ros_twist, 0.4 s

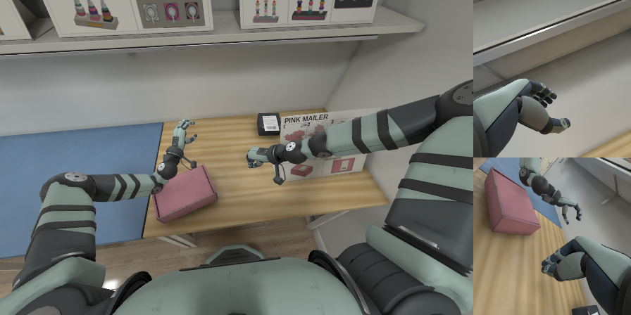R 445 -98 150, 10 15 -98, 57 80 18, 0, tips 12 34 104, 18 41 105, 3 41 105, -10 42 102. L 627 126 185, 78 -50 -38, -48 -8 -87, 42, tips 13 -12 105, 17 -67 106, 4 -67 105, -11 -68 102. Base. Head -6 55. Camera 129 -8 674, 57 -6 -82, -10 -99 0

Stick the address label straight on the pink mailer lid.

right_twist: {linear: {x: -0.002, y: -0.002, z: 0.001}, angular: {x: 0.00, y: 0.00, z: 0.00}}
right_gripper: {position: 0.000}
right_thumb: {thumb_x: 0.000, thumb_y: 0.000, thumb_z: 0.000}
right_index: {index_x: 0.000, index_y: 0.000, index_z: 0.000}
right_middle: {middle_x: 0.000, middle_y: 0.000, middle_z: 0.000}
right_ring: {ring_x: 0.000, ring_y: 0.000, ring_z: 0.000}
left_twist: {linear: {x: -0.002, y: -0.002, z: 0.001}, angular: {x: 0.00, y: 0.00, z: 0.00}}
left_gripper: {position: 0.042}
left_thumb: {thumb_x: 0.000, thumb_y: 0.000, thumb_z: 0.000}
left_index: {index_x: 0.000, index_y: 0.000, index_z: 0.000}
left_middle: {middle_x: 0.000, middle_y: 0.000, middle_z: 0.000}
left_ring: {ring_x: 0.000, ring_y: 0.000, ring_z: 0.000}
cmd_vel: {linear: {x: 0.059, y: -0.203}, angular: {z: -0.513}}
head: {pan: 0.00, tilt: 0.00}
